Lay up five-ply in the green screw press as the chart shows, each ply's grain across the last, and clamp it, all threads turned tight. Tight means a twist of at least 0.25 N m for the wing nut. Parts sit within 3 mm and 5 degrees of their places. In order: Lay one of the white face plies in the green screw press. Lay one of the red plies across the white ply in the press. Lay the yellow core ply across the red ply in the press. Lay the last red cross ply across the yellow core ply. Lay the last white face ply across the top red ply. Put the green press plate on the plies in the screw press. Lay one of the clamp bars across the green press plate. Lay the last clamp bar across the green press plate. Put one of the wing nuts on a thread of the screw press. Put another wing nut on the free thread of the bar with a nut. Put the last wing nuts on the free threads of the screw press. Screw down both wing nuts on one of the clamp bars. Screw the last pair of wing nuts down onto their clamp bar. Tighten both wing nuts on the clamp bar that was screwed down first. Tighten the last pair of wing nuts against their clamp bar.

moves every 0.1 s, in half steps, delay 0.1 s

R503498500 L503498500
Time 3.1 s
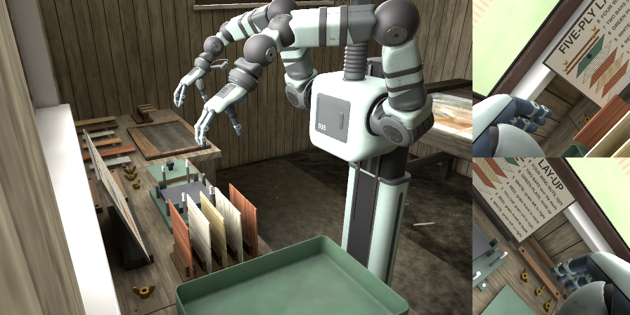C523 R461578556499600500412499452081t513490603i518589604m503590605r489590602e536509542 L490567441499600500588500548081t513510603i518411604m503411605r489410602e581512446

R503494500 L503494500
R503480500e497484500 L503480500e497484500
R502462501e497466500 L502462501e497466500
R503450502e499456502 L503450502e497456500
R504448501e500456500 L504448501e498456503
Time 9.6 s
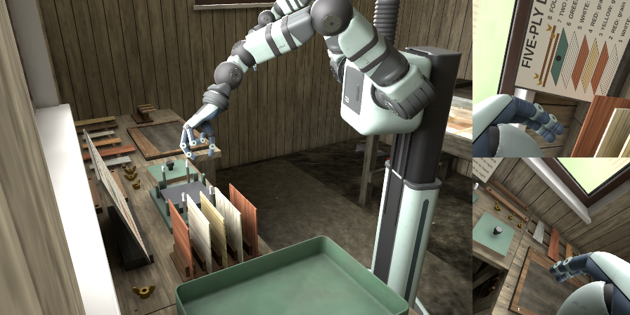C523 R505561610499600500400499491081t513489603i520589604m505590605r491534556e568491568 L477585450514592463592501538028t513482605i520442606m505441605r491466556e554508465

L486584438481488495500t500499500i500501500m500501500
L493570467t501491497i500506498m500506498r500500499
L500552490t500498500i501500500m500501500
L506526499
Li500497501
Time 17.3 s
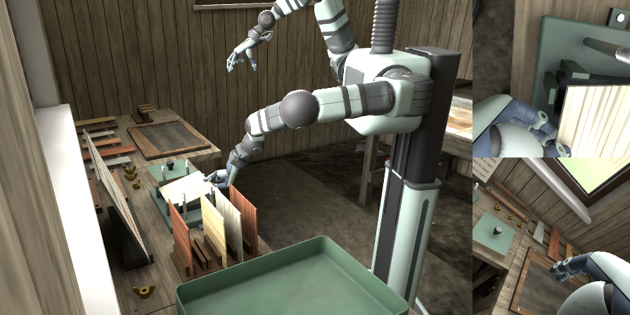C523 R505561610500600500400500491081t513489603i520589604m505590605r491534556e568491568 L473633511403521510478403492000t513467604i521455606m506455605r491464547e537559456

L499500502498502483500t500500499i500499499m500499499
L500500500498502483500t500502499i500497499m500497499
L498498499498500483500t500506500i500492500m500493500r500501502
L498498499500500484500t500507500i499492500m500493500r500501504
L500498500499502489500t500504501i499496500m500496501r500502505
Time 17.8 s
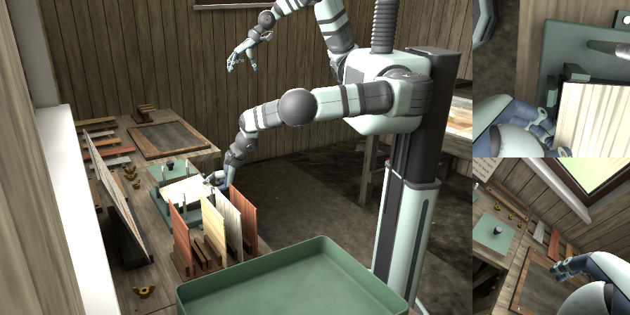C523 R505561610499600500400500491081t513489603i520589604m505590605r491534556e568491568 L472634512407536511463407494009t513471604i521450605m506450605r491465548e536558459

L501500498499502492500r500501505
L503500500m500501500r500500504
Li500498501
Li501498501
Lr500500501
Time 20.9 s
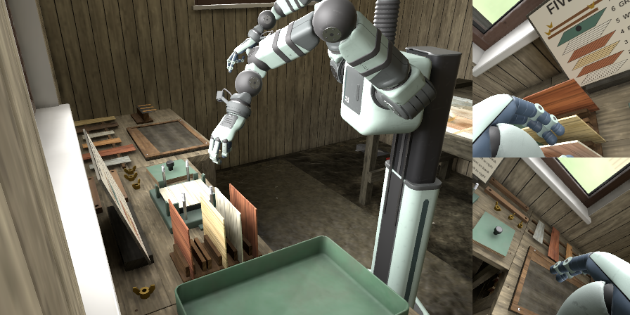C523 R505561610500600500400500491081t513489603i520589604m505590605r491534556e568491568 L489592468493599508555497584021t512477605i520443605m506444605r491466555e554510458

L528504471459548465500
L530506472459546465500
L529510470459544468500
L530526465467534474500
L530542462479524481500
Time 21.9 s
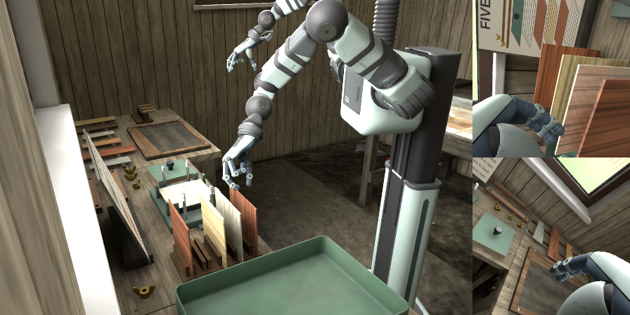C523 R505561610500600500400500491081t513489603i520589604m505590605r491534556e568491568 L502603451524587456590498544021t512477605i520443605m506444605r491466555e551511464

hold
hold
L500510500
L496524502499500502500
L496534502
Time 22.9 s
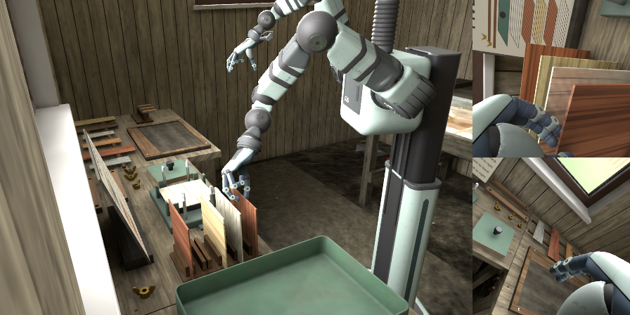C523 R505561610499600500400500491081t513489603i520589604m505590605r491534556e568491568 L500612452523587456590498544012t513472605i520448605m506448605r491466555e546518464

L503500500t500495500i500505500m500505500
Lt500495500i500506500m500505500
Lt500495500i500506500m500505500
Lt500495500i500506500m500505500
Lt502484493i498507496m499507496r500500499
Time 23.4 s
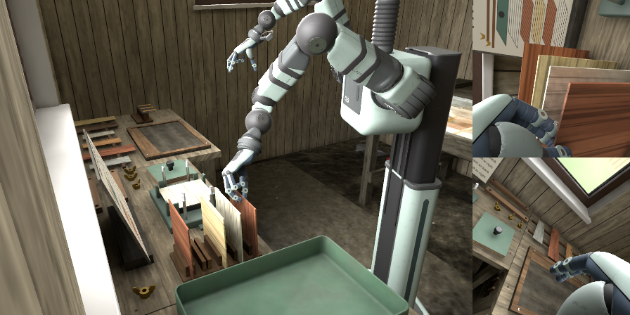C523 R505561610499600500400499491081t513489603i520589604m505590605r491534556e568491568 L501612452523587456590499544001t513468605i520454606m506454606r491466555e546518465

Lt504470484i496513493m498512492r500500497
L503494500t506462474i495517489m498516488
L501484498t506465476
L501464498t506465477i496520490m496518489r500500498
L501442498r500500498
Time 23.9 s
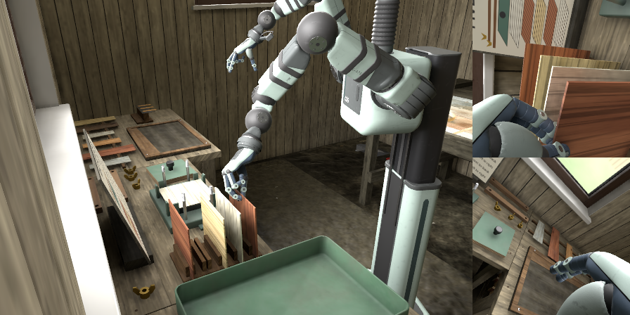C523 R505561610500600500400500491081t513489603i520589604m505590605r491534556e568491568 L500610451523587456590498544000t512464604i520455605m505455605r491466553e548515464

L502416501r500500498
L500390500
L498376499502498501500r500500498
L496374502503496502500
L494388508507492508500e551454520
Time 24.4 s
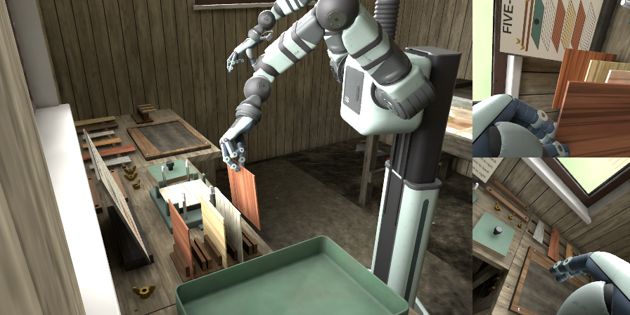C523 R505561610499600500400499491081t513489603i520589604m505590605r491534556e568491568 L500584451523587457589499545000t512464604i520456605m506455605r491466550e561501464

L486406517512488514500r500499498
L477428525519480520500
L470452535527474527500
L467472542532468533500
L463488547537462537500r500499499
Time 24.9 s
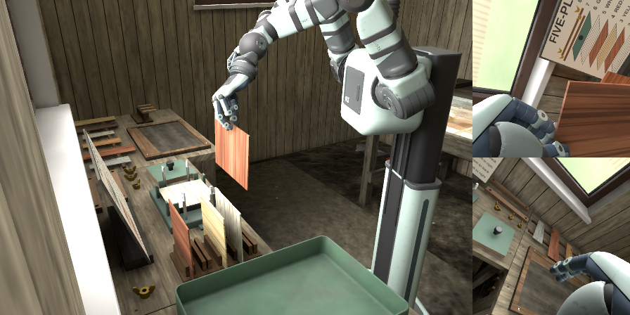C523 R505561610499600500400500491081t513489603i520589604m505590605r491534556e568491568 L494565459512596476580505559000t512464604i520456605m506455605r491465548e567496466

L462496551540460539500
L463500553542462541500
L466506550540460539500
L468514546543458536500
L472526545545460533500
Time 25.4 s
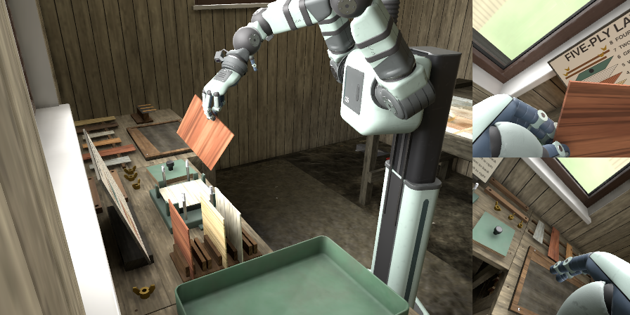C523 R505561610499600500400499491081t513489603i520589604m505590605r491534556e568491568 L483565473479597511552502586000t512464604i520456605m506455605r491464547e562500464

L475536541546460532500
L480546538548458530500
L484554536549458528500
L487558536550458527500
L487560536551458525500
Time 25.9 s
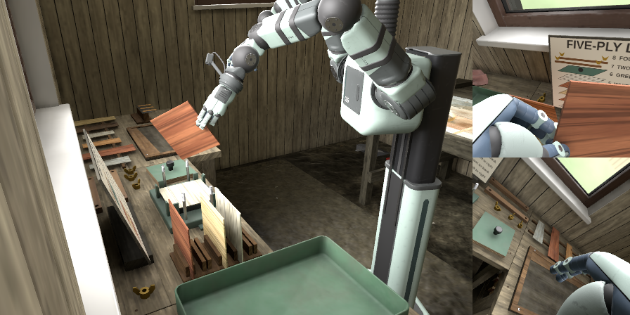C523 R505561610499600500400500491081t513489603i520589604m505590605r491534556e568491568 L475574484449579533523475594000t512464604i520455605m506455605r491464547e556507460

L487562536551458522500
L490564538552458521500
L495564539552458518500
L499566540553458517500
L502568542554460515500
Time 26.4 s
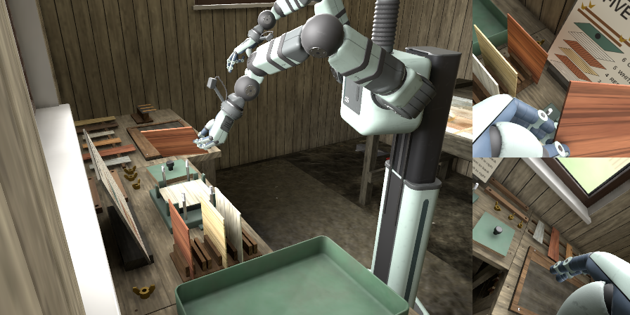C523 R505561610499600500400500491081t513489603i520589604m505590605r491534556e568491568 L471592495419545538496432573000t512464604i520455605m506455605r491464547e545523458

L507568543555460511500
L508568545557460509500e470576499
L508568545557462509500e472586496
L509568543555462508500
L508566542553462507500
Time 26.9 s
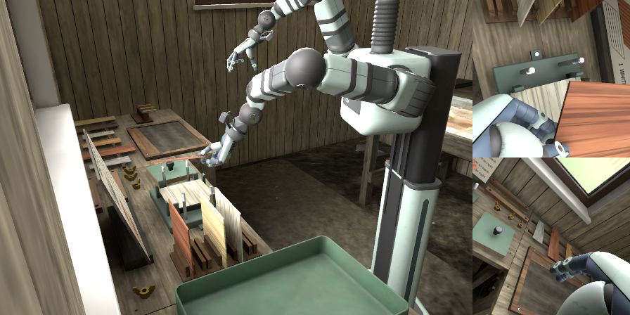C523 R505561610499600500400499491081t513489603i520589604m505590605r491534556e568491568 L471610507405521522485405527000t512464604i520455605m506455605r491464547e538542458

L507554536546470506500
L507538526532480505500
L506518512518488504500
L503506505
hold
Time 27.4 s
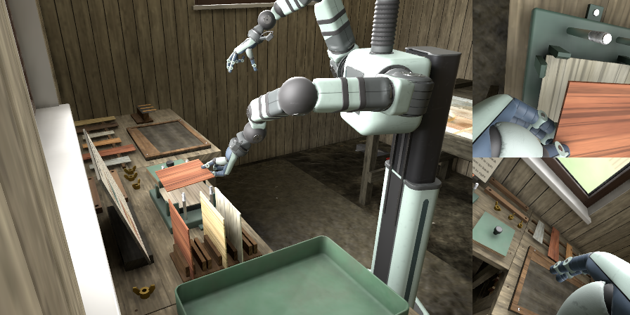C523 R505561610499600500400500491081t513489603i520589604m505590605r491534556e568491568 L472621513401512506487401493000t512464604i520455605m506455605r491464547e536552459

L503500500
hold
hold
L504512495502500494500
L506528492503500487500
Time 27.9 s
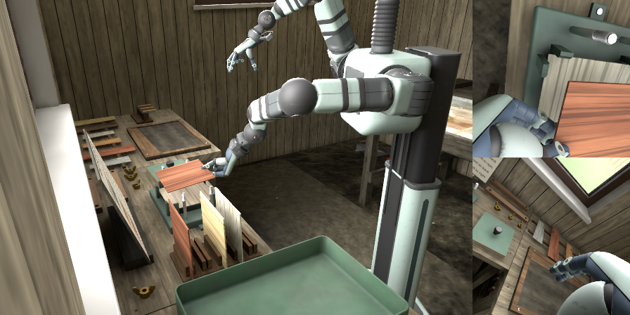C523 R505561610499600500400500491081t513489603i520589604m505590605r491534556e568491568 L472621513401513507487401493000t512464604i520455605m506455605r491464547e536553459

L506536492501500488500
L504536495502500494500t504472485i497515493m498515492
L503534500501500496500t501490496i499505498m499505497
L502528501499500494500t500501500i501500500m500499500
L502516501499502492500i502500500
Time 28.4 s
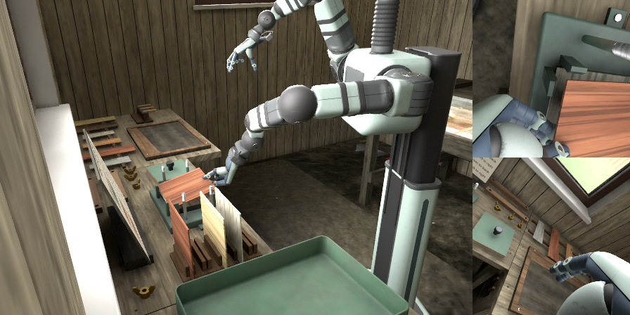C523 R505561610500600500400500491081t513489603i520589604m505590605r491534556e568491568 L472631512402521507479403492000t512465604i518455606m505455605r491464547e536558460

L501506498500502487500i501499500m500499500
L500500497501502483500t500500499m500499500
L498500499499502482500t500502499i500497499m500497499
L498500499498502483500t500507499i500493499m500493499r500501502
L498500499498500486500t500508500i500494500m500492500r500502505
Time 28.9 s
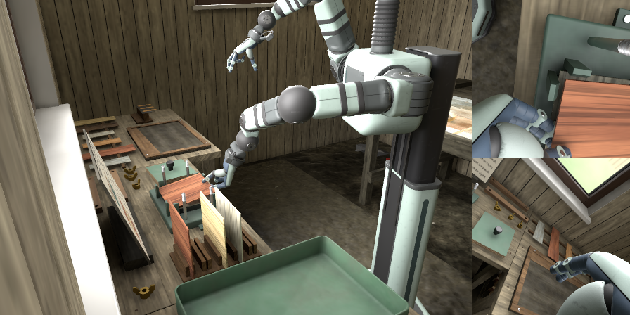C523 R505561610499600500400499491081t513489603i520589604m505590605r491534556e568491568 L472633512406534508466406493003t512468604i519453605m506453604r491464547e536556461

L501500498499500489500t500506501m500491501r500502507
L501500498501500493500t500502501m500491502
Lr500500504
Li501499500m500494502
L501502498500500500500
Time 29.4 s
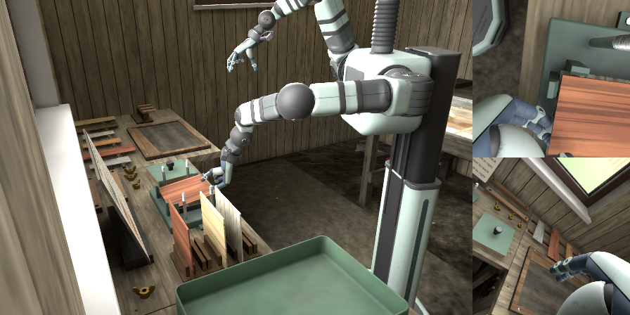C523 R505561610499600500400499491081t513489603i520589604m505590605r491534556e568491568 L472633512409541508459409493014t512474604i520448605m505447604r491466554e536556462

Lm500495503r500500501
hold
L507502501
L513502503i500498500
L521504509i500498501
L529504512t500502500i500496500m500495501
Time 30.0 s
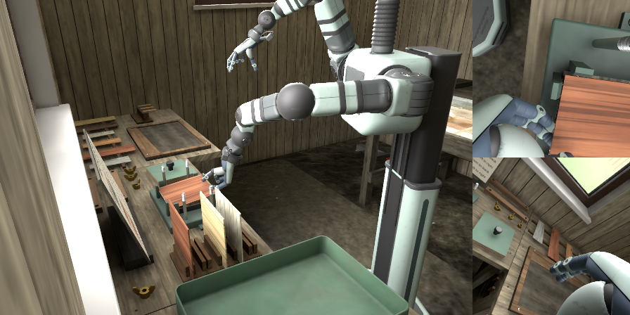C523 R505561610500600500400500491081t513489603i520589604m505590605r491534556e568491568 L473633513409541508459409493015t512474604i520448605m505445606r491466555e536556462

L534492512496504502500t500504500i500494501
L532472508489512501500i500494500m500501499
L519440489476528501500i500498500
L505416471462544500500i500501500m500503499
L498408458454552500500
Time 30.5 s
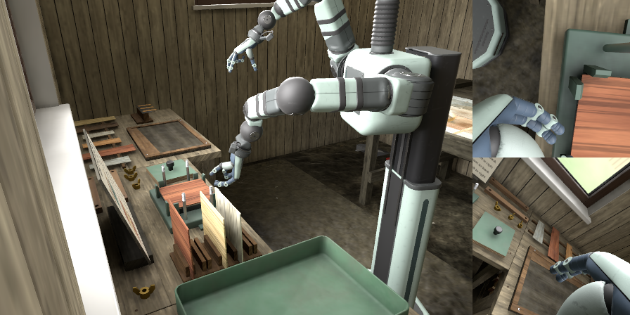C523 R505561611499600500400499491081t513489603i520589604m505590605r491534556e568491568 L480626514411542516460409511023t512478604i520442605m505443606r491466555e536546462

L496412453451554497500
L497426446452554496500
L496438441453554491500
L494450434453554488500
L491458427454554487500
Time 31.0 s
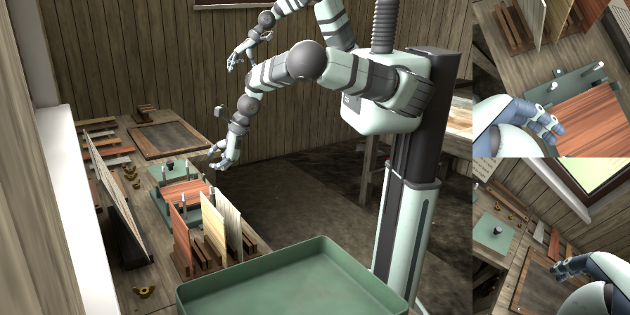C523 R505561610499600500400499491081t513489603i520589604m505590605r491534556e568491568 L479606501427558536475428565021t512478604i520444606m505444606r491466555e543528459

L491462427454554484500
L491464427454556484500
L493464428454556484500e517474495
L495464429452554483500
L495468432454554481500
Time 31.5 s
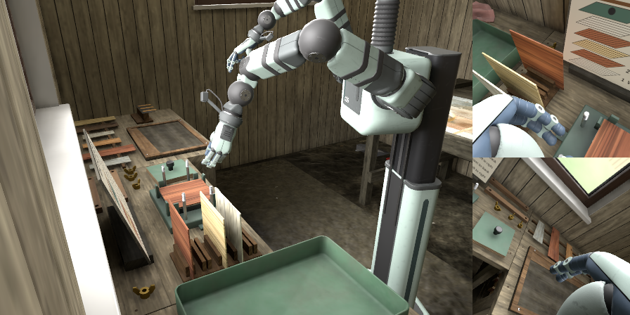C523 R505561610500600500400500491081t513489603i520589604m505590605r491534556e568491568 L477597481456582536508464593021t512478604i520444606m505444606r491466555e548519457

L495472435455554480500
L497478439456554478500
L499484446457552474500
L503492451458550469500
L503498454458550467500
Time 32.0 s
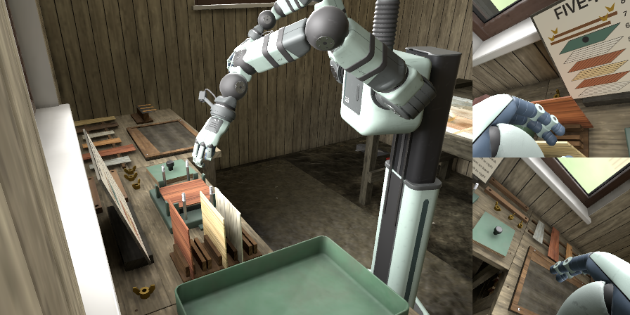C523 R505561610499600500400499491081t513489603i520589604m505590605r491534556e568491568 L477592464488599512549495587021t512478604i520444606m505444606r491466555e550514460

L505502458456548465500
L507502459457548464500
L508506461457548464500
L509510459460546466500
L513526457468536472500
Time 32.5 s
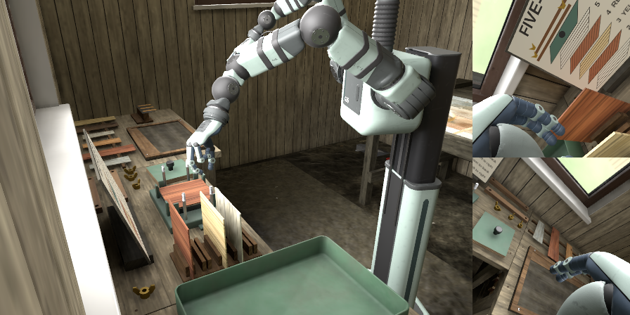C523 R505561610499600500400500491081t513489603i520589604m505590605r491534556e568491568 L479593452517594472582502557021t512478604i520444606m505444606r491466555e548514469

L519542456478524480500
L520548462487512490500
L517540472497504498500
L511524486
hold
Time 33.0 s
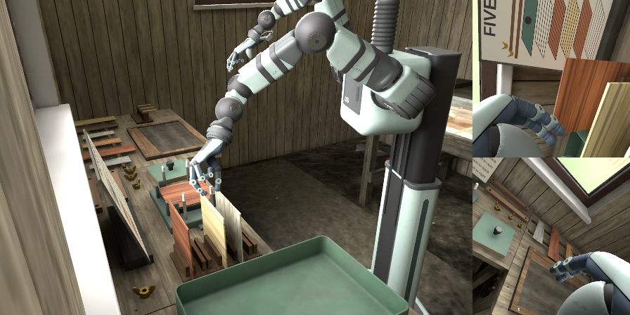C523 R505561610500600500400500491081t513489603i520589604m505590605r491534556e568491568 L483603442523587456590498544021t512478604i520444606m505444606r491466555e546518466

hold
hold
hold
hold
L500510500
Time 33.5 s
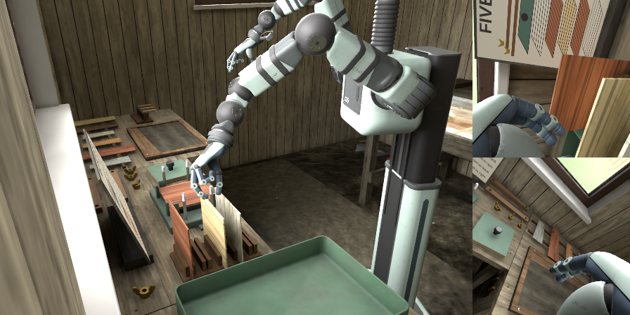C523 R505561610499600500400499491081t513489603i520589604m505590605r491534556e568491568 L483603442523587456590498544021t512478604i520444606m505444606r491466555e546518466

L498524503
L498534503499500502500
L499534502t501499500i500503500m500502500
L502528501t501495500i500506500m500506500
L503518500i500506500
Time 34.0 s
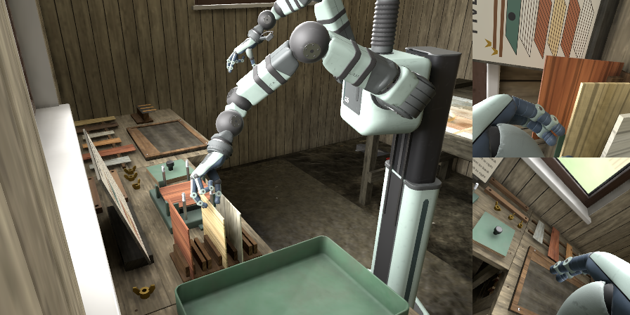C523 R505561610500600500400500491081t513489603i520589604m505590605r491534556e568491568 L482611443523587456590499544018t513477604i520446606m505446606r491466555e543523467

L503508500i500507500m500506500
Lt500496500i500507500m500506500
Lt500496500i500507499m500506499
Lt499496500i500506499m500506499
Lt500496500m500505500
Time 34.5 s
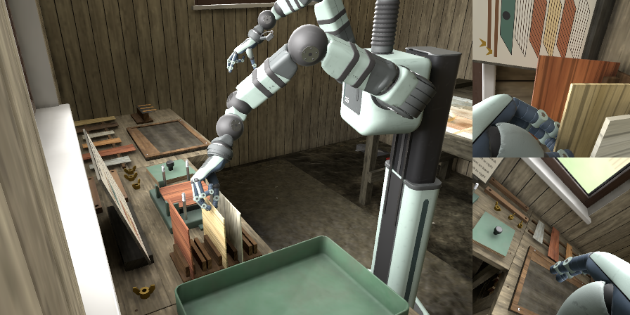C523 R505561610499600500400499491081t513489603i520589604m505590605r491534556e568491568 L482612443523587456590499544004t513471604i520455606m505454605r491466555e542524468

Lt500495500
Lt501486495i498506497m500505497r500500499
Lt503473486i496513494m499511492r500500497
L503498500t506464477i494518490m498516488
L503490500t505466478e501500493
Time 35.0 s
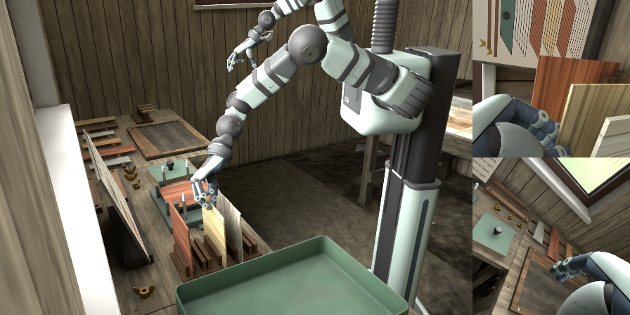C523 R505561610499600500400500491081t513489603i520589604m505590605r491534556e568491568 L482612443523587456590499544000t513467604i522458605m505457604r491466553e542524468

L503476500t505465478i492519490m498517489r500500498
L501452498t505466479r500500498
L501428498r500500498
L500402500
L500382500r500500498
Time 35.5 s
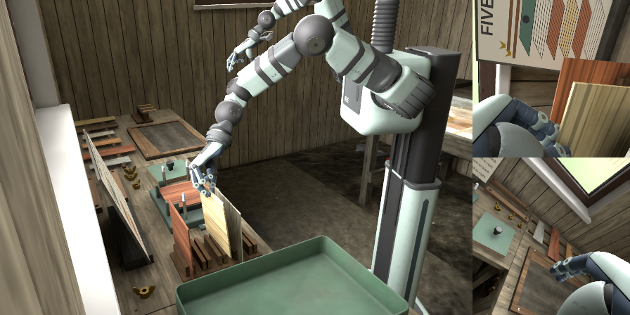C523 R505561610500600500400500491081t513489603i520589604m505590605r491534556e568491568 L481598442523587456590499544000t513467604i520458605m505457604r491466551e547516467

L500374503502498501500
L498378506505496504500
L494396513510490510500r500499498
L491416524518484516500
L489440537524476524500
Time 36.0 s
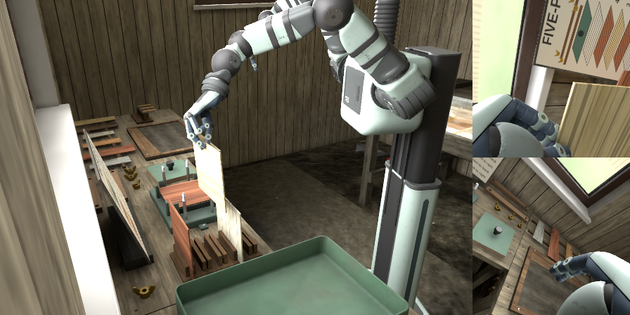C523 R505561610499600500400499491081t513489603i520589604m505590605r491534556e568491568 L480569446519591464586502550000t513467604i520458605m505457604r491465548e556504469

L484462549529470531500
L482480555536464536500i494520489r500499499
L481492559539462538500
L483498560540462539500
L484504562540460539500
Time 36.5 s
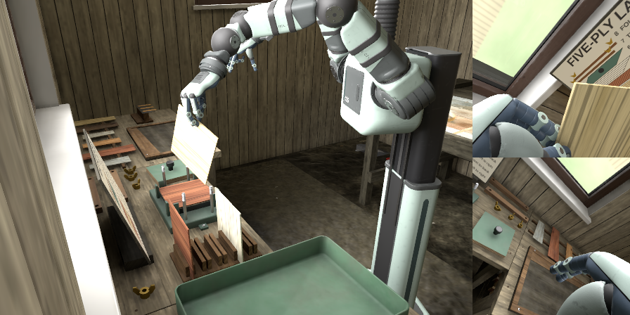C523 R505561610500600500400500491081t513489603i520589604m505590605r491534556e568491568 L474564462494600498564506576000t513467604i520458605m505457604r491464547e557504468

L489510560541460538500
L491520557544460535500
L495530552546458532500
L500542548548458530500
L504550547549458528500
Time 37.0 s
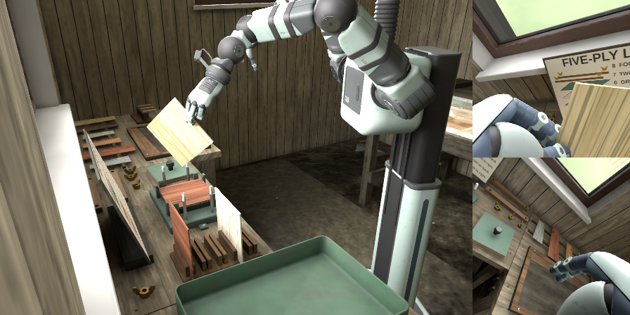C523 R505561610499600500400499491081t513489603i520589604m505590605r491534556e568491568 L470570477459587527532486594000t513467604i520458605m505457604r491464547e555507462

L505556545550458527500e476540469
L505560545551458525500
L505562545551458525500
L507562546551458522500
L508564547552458521500
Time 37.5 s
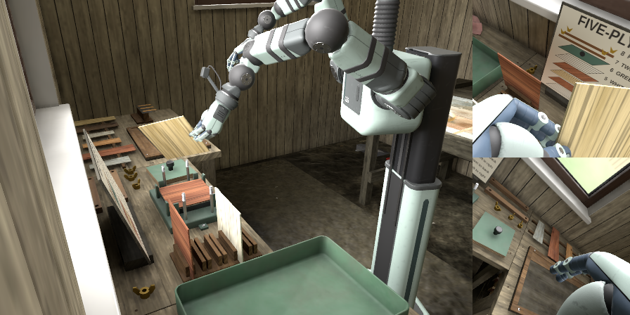C523 R505561610499600500400500491081t513489603i520589604m505590605r491534556e568491568 L470585490429558539505448585000t513467604i520458605m505457604r491464547e549518456

L508566545553458517500
L508566545554458515500
L508568545555460511500
L510570546557460509500
L509570543557460509500
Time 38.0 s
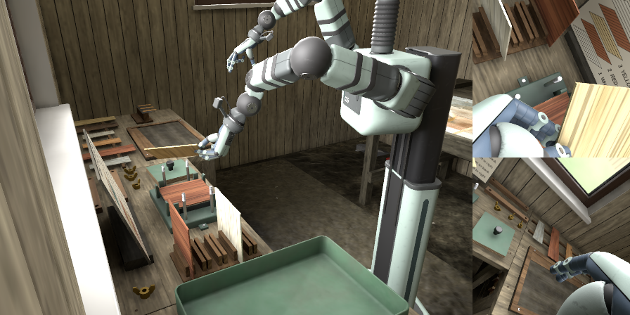C523 R505561610499600500400500491081t513489603i520589604m505590605r491534556e568491568 L470603502409530530487413547000t513467604i520458605m505457604r491464547e541533457

L511570544557460509500
L509566543555462508500
L509560540551466507500
L506546531539474505500
L505528519525484504500
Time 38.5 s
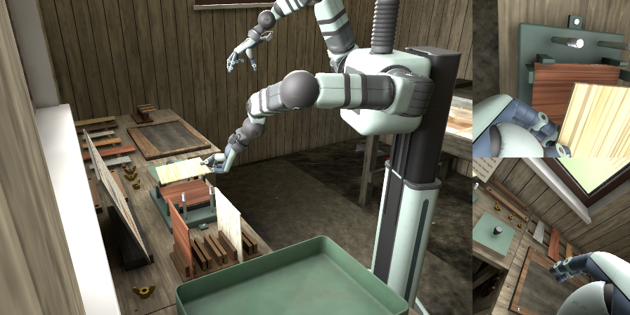C523 R505561610499600500400500491081t513489603i520589604m505590605r491534556e568491568 L472618512402515511485401501000t513467604i520458605m505457604r491464547e537548458

L504512508512494501500
hold
L503498500500500500500
hold
hold
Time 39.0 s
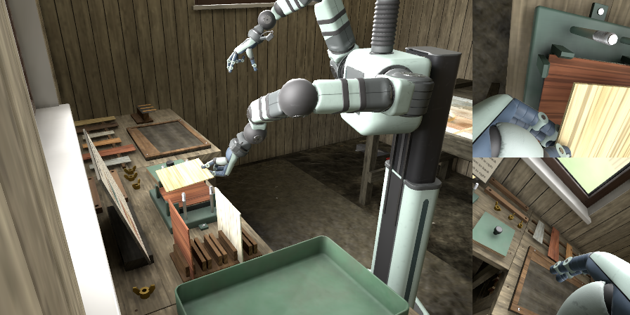C523 R505561610499600500400499491081t513489603i520589604m505590605r491534556e568491568 L472621513401513507487401493000t513467604i520458605m505457604r491464547e536553459

L505512497498496496500
L507528495498494493500
L507536495499494492500
L504538495499496494500t504473486i495515492m499513492
L504536498499498494500t501490497i498505498m500505498
